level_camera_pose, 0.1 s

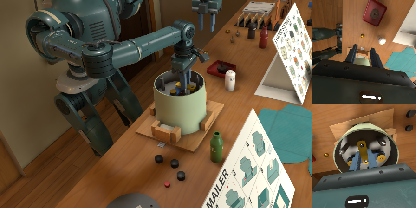R 50 594 901, 0 100 0, -50 0 -86, 21. L 163 506 1182, 0 100 1, 86 0 -51, 38. Base. Camera 761, -6 60 80, 100 10 0
R513649475500600500450500414021 L541626546500600501586500449038 B500500500

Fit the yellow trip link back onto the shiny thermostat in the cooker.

R513650475500600500450500414000
